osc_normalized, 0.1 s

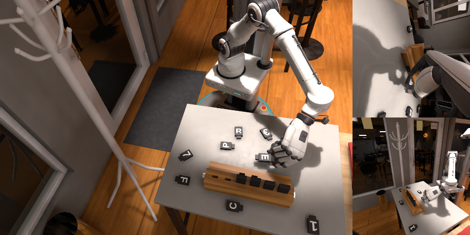R 539 431 900, 30 -56 -77, 89 46 1, 17, tips 21 40 176, 22 92 177, 9 64 89, -14 60 80, -31 60 72. Base. Camera 1116 496 1900, -44 -42 -79, -56 82 -13

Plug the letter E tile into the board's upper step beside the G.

[0.035, -0.029, 0.031, 0.058, -0.024, -0.074, 0.97, 0.000, 0.000, 0.000, 0.000, 0.000, 0.000, 0.000, 0.000, 0.000, 0.000, 0.000, 0.000, 0.000, 0.000, 0.000, 0.000, 0.000, 0.000]
